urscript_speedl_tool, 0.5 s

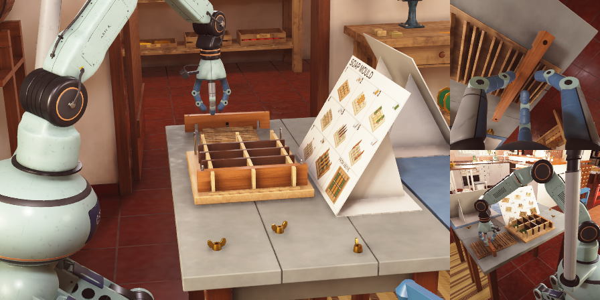R -54 545 2068, 0 100 0, -5 0 100, 38, tips 0 -27 147, 24 13 146, -23 13 147. Base. Camera 622, -1 31 95, 100 3 0

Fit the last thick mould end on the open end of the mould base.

speedl(in_tool([-0.001, -0.001, 0.035, 0.00, 0.00, 0.00]), a=5)
rq_move(199)
set_thumb([0.000, 0.010, -0.004])
set_index([-0.012, -0.006, -0.004])
set_middle([0.013, -0.007, -0.005])
set_base([0.000, 0.000, 0.000])
